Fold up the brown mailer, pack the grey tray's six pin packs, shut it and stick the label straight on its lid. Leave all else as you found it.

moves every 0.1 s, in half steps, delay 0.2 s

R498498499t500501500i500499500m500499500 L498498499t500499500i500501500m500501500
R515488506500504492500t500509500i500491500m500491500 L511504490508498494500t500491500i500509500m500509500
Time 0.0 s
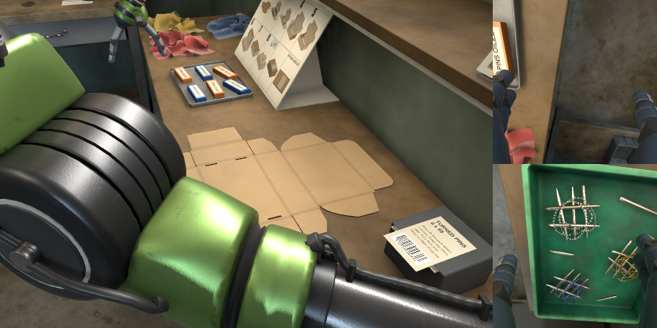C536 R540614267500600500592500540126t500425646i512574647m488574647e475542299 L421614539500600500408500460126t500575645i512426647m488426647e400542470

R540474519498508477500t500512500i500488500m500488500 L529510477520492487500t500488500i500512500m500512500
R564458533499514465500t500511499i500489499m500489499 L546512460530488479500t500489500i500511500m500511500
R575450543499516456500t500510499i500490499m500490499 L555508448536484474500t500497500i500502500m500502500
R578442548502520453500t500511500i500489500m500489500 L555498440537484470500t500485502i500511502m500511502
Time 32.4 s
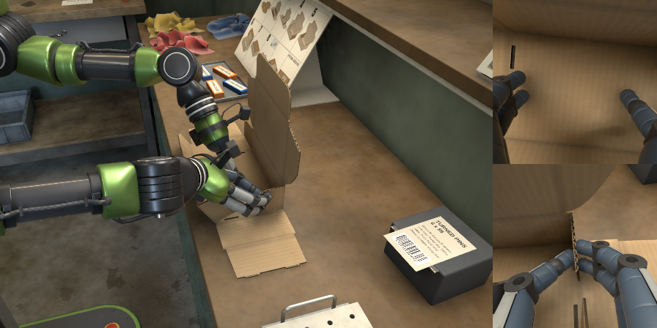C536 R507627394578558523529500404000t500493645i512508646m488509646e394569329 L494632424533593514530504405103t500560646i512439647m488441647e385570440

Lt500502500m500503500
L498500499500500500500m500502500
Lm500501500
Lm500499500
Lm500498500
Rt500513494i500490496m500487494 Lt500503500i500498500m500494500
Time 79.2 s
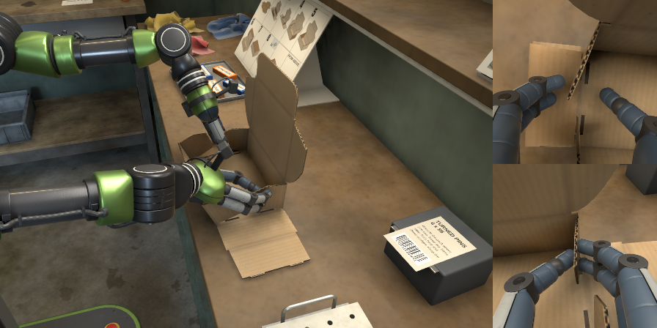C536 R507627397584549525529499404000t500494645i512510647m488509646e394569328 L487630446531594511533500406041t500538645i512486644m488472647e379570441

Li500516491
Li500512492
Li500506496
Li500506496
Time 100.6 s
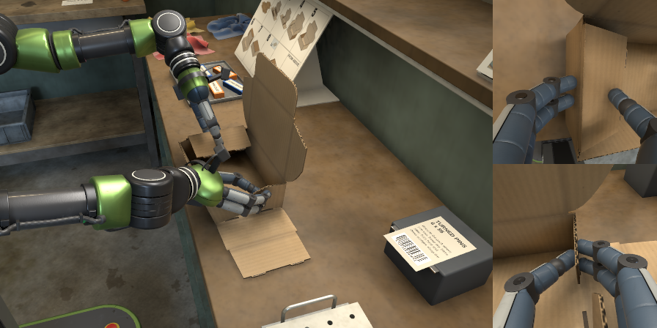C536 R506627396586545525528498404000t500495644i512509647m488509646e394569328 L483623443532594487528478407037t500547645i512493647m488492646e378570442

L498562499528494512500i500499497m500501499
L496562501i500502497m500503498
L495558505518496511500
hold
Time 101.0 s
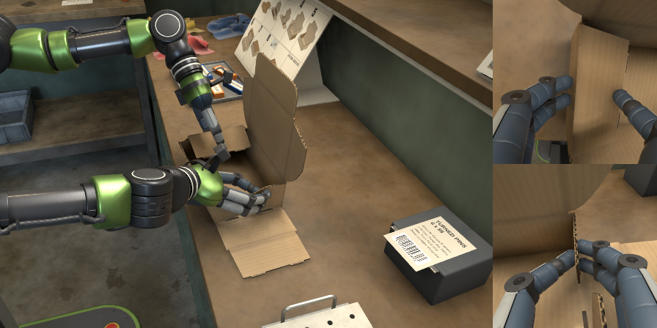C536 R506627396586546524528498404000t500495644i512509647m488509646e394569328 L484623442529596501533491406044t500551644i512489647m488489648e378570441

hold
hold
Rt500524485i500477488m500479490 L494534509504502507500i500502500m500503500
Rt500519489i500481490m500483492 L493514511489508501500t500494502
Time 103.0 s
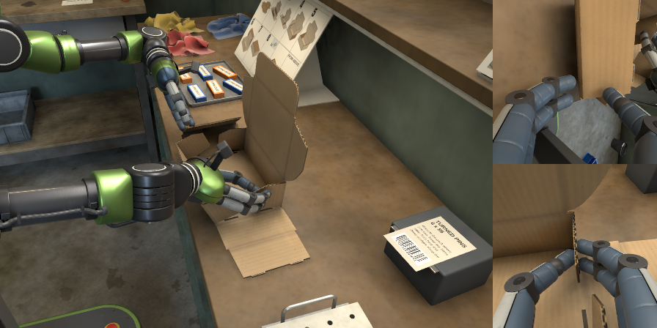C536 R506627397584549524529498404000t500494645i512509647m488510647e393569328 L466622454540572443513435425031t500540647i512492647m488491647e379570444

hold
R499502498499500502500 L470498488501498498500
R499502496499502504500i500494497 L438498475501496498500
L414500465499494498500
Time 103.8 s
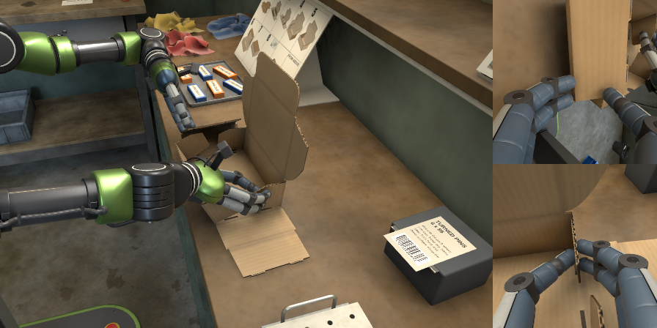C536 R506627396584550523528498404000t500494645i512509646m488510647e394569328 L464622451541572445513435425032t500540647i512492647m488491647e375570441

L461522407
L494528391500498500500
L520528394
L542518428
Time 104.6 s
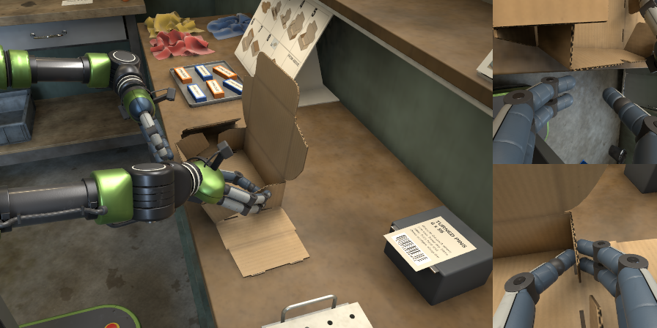C536 R506627396584550523528498404000t500494645i512509646m488510647e394569328 L458626429544572446515435426032t500540647i512492647m488491647e360569432

R499504498506500485500 L521492506
L514494504i500501500
R499502498502500492500
Li500502500
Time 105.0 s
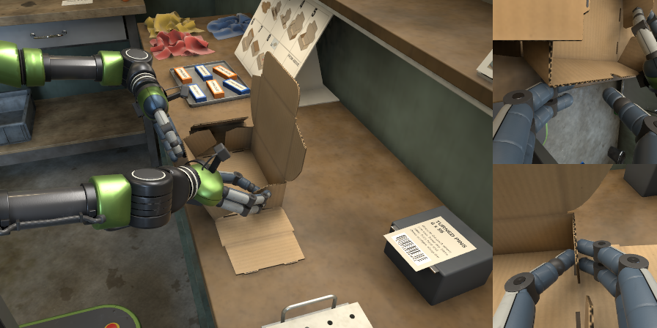C536 R506627397586544525528499404000t500494645i512510647m488510647e393569328 L464625430544571445515434426032t500540647i512492647m488491647e365569435

Li500503499
hold
hold
hold
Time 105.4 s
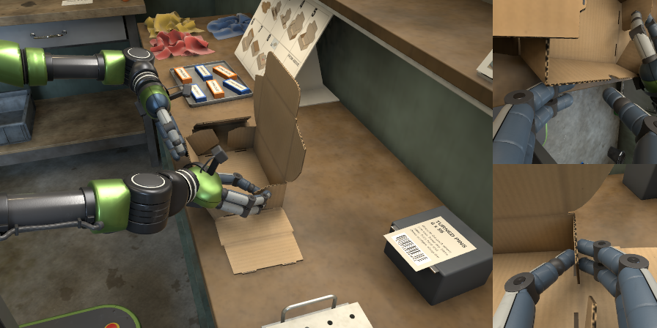C536 R506627396587542525528499404000t500494645i512510647m488510647e393569328 L465625430544571445515434426031t500540647i512492647m488491647e365569436

Li500501499
R498502499499500504500t500513493i500488496m500489496 Li500500499
R498500499497500512500t500522486i500481491m500482491
R500500500495500519500t500528481i500475487m500476488 Li500499500
R500500500495500526500
R500502500494500523500 L497502503500504500500i500500501
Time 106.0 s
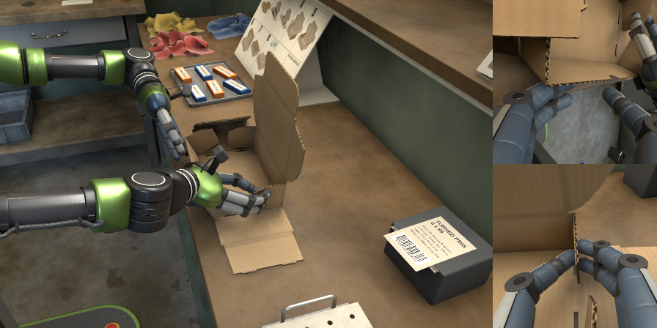C536 R506628396586544525528499404000t500495644i512510647m488509647e393569328 L465625430544571445515434426031t500540647i512492646m488491647e365569436

R496508499495500517500t500526482 L494508513500510500500
R494514498497500512500m500476487 L495510519500514500500
R492520498 L494512523500516500500
R494520498498500506500 L497508520500514500500
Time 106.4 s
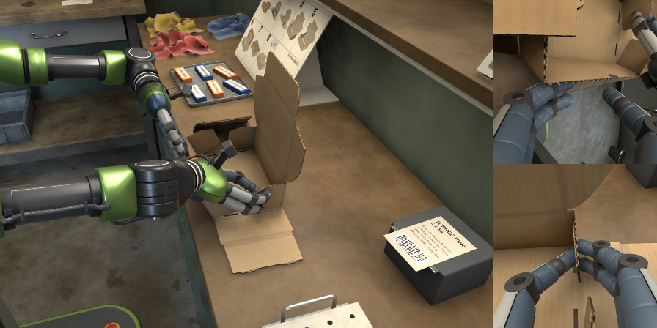C536 R507627396581554523528500404000t500496644i512509646m488509647e394569329 L465625431543571445513434426032t500540647i512491647m488491647e366570436

L503502513
L509496506
L514492504
L515492504
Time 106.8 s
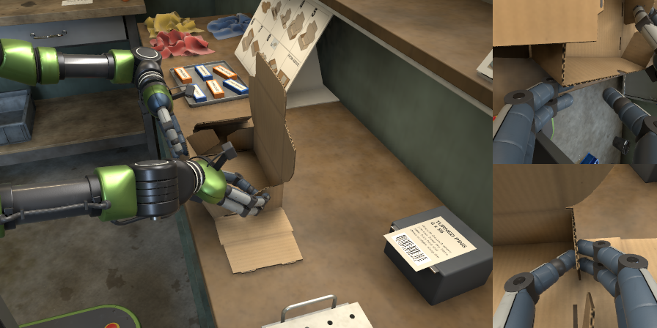C536 R506629396580556523528500404000t500496643i512509646m488509647e394569329 L464627434539571441508434425032t500540647i512492647m488491647e371570439

L515492504i500501499
L515494504
L514494502i500502498
L510496501
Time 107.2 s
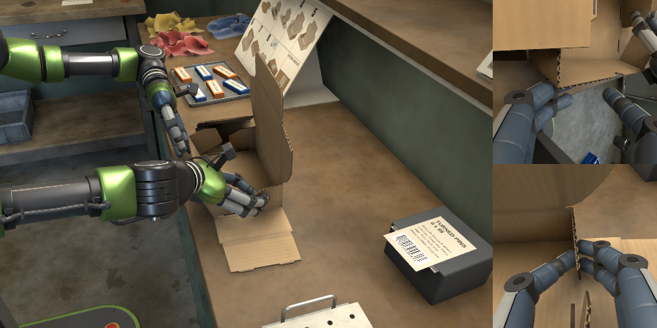C536 R506629396580556523527500404000t500496643i512509646m488509647e394569329 L466626435539571441507434425032t500540647i512491647m488491647e373570440

L508498500
Rt500525483i500477489m500475486 L506498502i500501500
Li500500501
Li500499502
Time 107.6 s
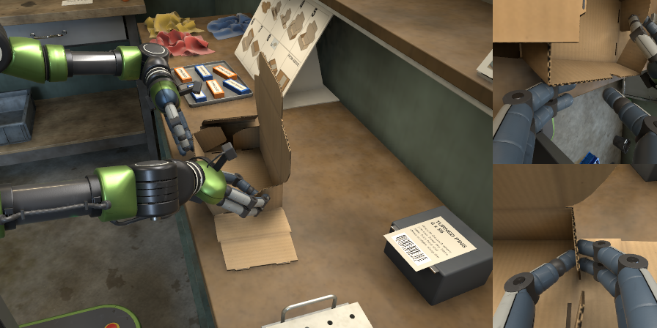C536 R506629396580556522527500404000t500496643i512509646m488509647e394569329 L468625435539571441507434425031t500540647i512493645m488491647e374570440

Li500499503
Li500499502
hold
Li500500499
Li500501497
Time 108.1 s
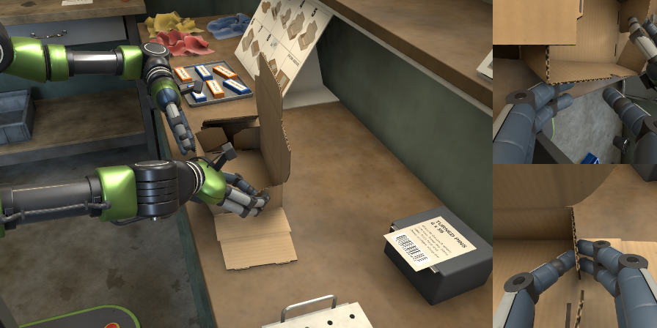C536 R506629396580556522527499404000t500496643i512509646m488509647e395569329 L469625435539571441507434425032t500540647i512491648m488491647e375570441

Li500500497
Li500500497
L502500499i500500498
Li500500499
Rt500525484m500474485 Li500500502
L500500500i500502503
Li500506502
Li500505502
L499500496500502500500
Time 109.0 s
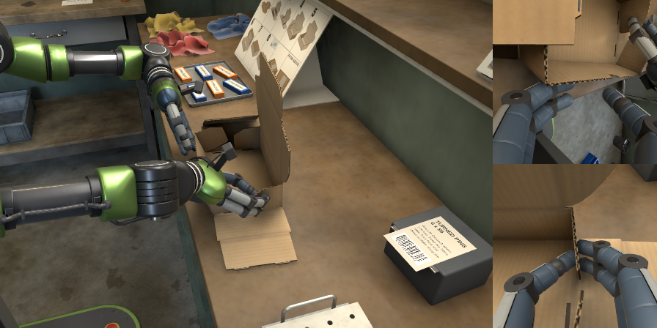C536 R506629396580556522527499404000t500496643i512509646m488509647e395569329 L469625435539571441507434425032t500540647i512492646m488491647e375570441

R498512501 L501506473500508500500i500500499
R498516501 L502510447500516500500i500495498
R498518499 L507510425500516500500i500492499
R498520499 L511506418i500497499
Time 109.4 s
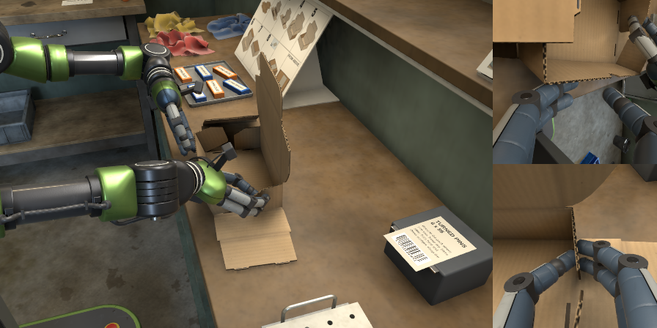C536 R506629396580556522527499404000t500496643i512509646m488509647e395569329 L469625434538571441506434425030t500540647i512496648m488491647e375570441

Ri500476488m500475486 L516500424
R498520499 L519498437i500502500
L519496460
L518494480
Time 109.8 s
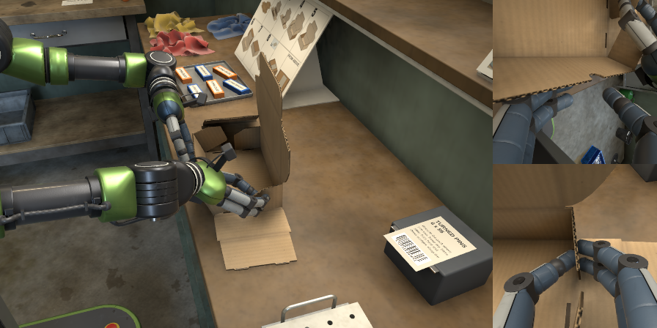C536 R506629396580555523527499404000t500496643i512509646m488509647e395569329 L470626422534571439501434425032t500540647i512491646m488491647e375570441

L516494494i500501500
L515494500i500502500
L514496502
L512496501i500503499
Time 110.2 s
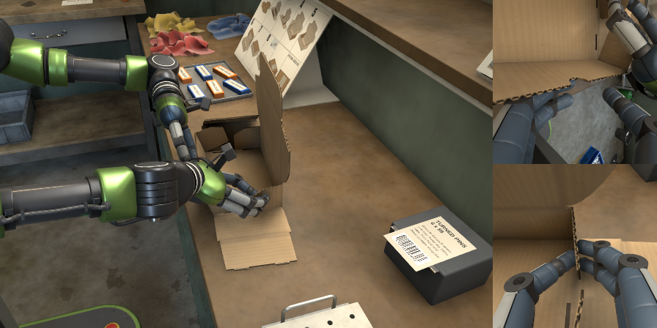C536 R506629396580555523527499404000t500496643i512509646m488509647e395569329 L473625417534571438501434425032t500540647i512491647m488491647e376570441

L512496501
L512498501
L510498501i500502498
L508498502
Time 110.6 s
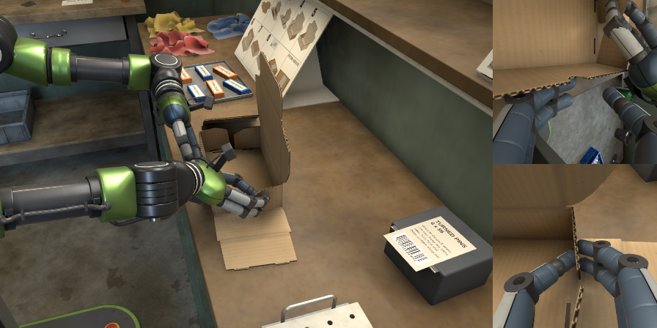C536 R506629396580555523527499404000t500496643i512509646m488509647e395569329 L474625417534571438501434425031t500540647i512492647m488491647e377570441

L506498502i500500499
Li500499500
Li500498501
Li500497502
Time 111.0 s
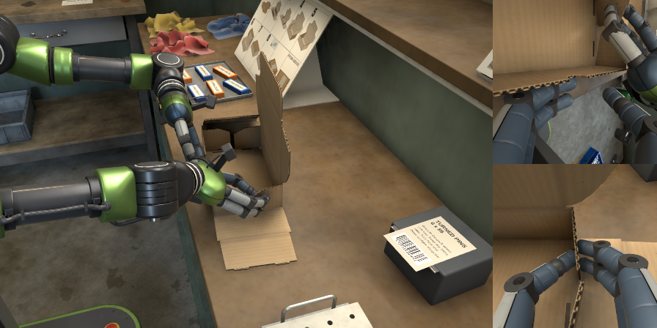C536 R506629396580555523527499404000t500496643i512509646m488509647e395569329 L475624417534571438501434425031t500540647i512493645m488491647e378570442

Li500497503
Li500497503
Li500498502
Li500500501
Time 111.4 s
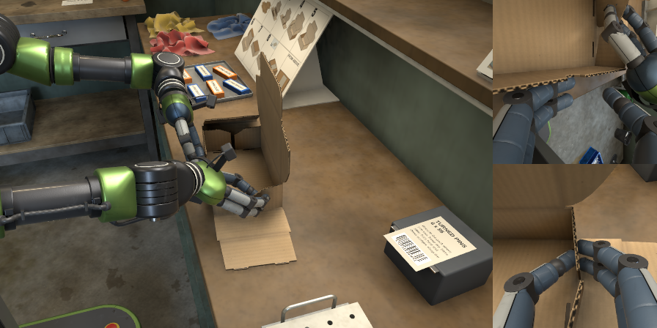C536 R506629396580555523527499404000t500496643i512509646m488509647e395569329 L475624418534571438501434425032t500540647i512491647m488491647e378570442

Li500501499
R498520499500498500500 Li500502497
R498520499502498494500 L504502499i500501497
R498522499503498490500 Li500501497
R496522499502500492500 Li500500498
R498522499501500496500 Li500500499
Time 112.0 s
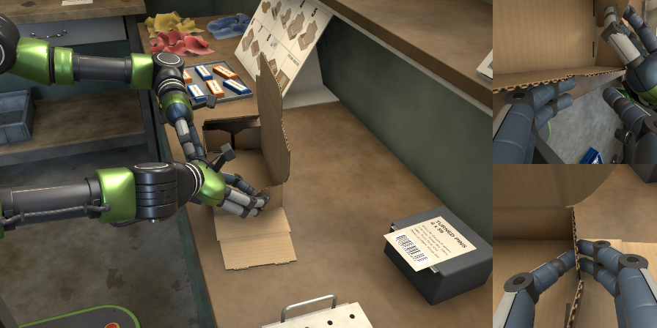C536 R506629396581554523528499404000t500496643i512509646m488509647e395569329 L475624418534571438501434425031t500540647i512493646m488491647e378570442

R498520499 Li500499502
Li500499503
Li500501503
Li500501503
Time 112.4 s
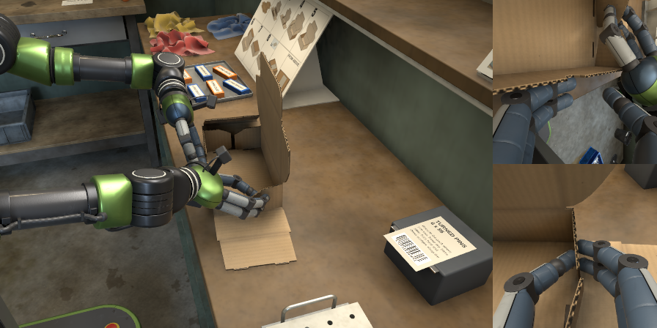C536 R506629396584549523527499404000t500496643i512509646m488509647e394569328 L476624417534571438501434425031t500540647i512493645m488491647e378570442

Li500499503
R498520499498500506500 L501502502i500498501
R498520501494504509500 L501502511i500497499
R498520501491510510500 L499502520i500494498
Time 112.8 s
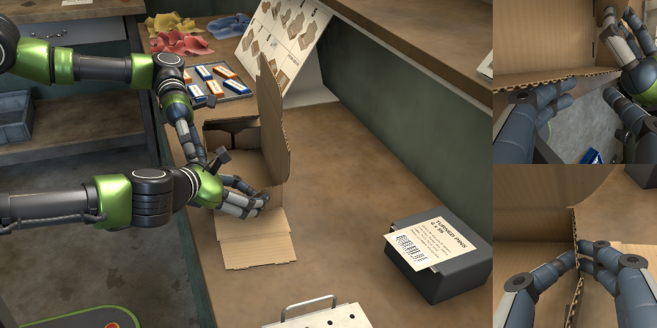C536 R506629396584549523527499404000t500496643i512509646m488509647e394569328 L476624418534571438501434425031t500540647i512493648m488491647e378570442

R498520501487518509500 L499500529i500492498
R498520501486522507500 L499500529i500494498
R498522501487522503500 L500500523i500497499
R497520503490518497500 L500500515i500502500
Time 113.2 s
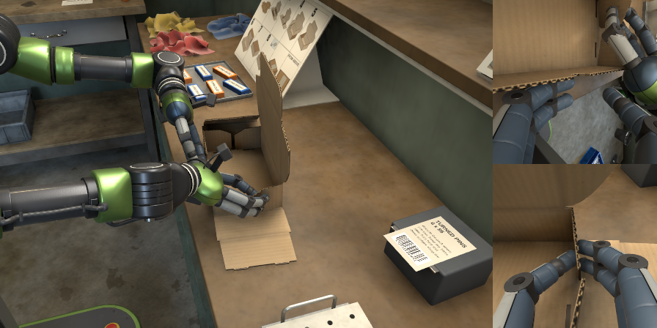C536 R506629396584552518523496403000t500496643i512509646m488509647e395569328 L475624420534571438501434425033t500540647i512490646m488491647e378570442

R496520501495510495500 Li500507502
R496520501498506493500 Li500510501
R496520499500502494500 Li500510501
R496522499500502494500 Li500509500
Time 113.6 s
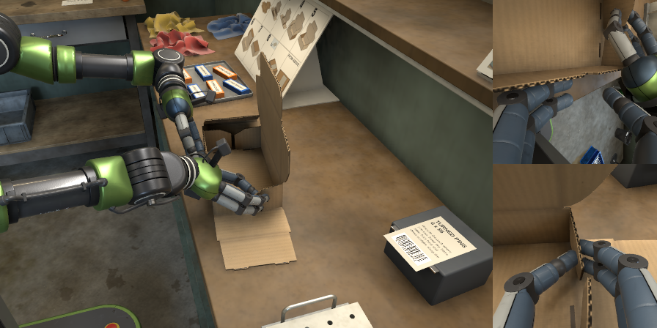C536 R506629397586550506513490401000t500496643i512509646m488509647e396569327 L475624423534571438501434425033t500540647i512489646m488491647e379570442

Li500504499
L502502501i500498499
Li500490499
Li500492500
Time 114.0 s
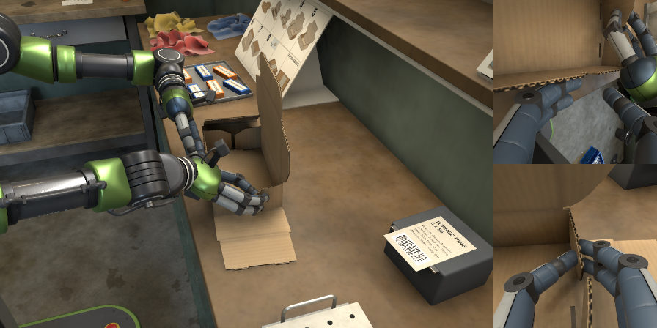C536 R506629397587549506512491401000t500496643i512509646m488509647e396569327 L475624423534571438501434425028t500540647i512499647m488491647e379570442

hold
Li500496501
Li500496502
hold
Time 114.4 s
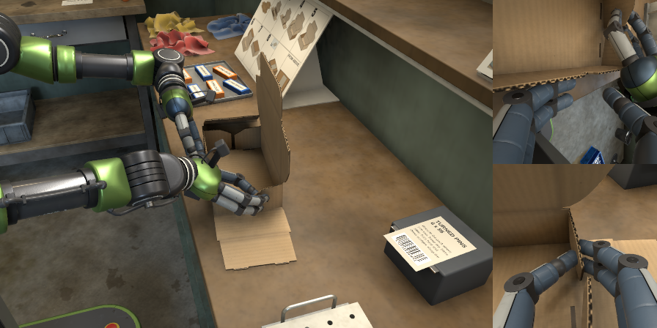C536 R506629397587549506512491401000t500496643i512509646m488509647e396569327 L475624423534571438501434425032t500540647i512491646m488491647e379570442

L504502501i500498502
L506502500i500500501
Li500503500
Li500504499
Li500505498
Li500505497
Li500505497
Ri500476488m500476487 Li500501498
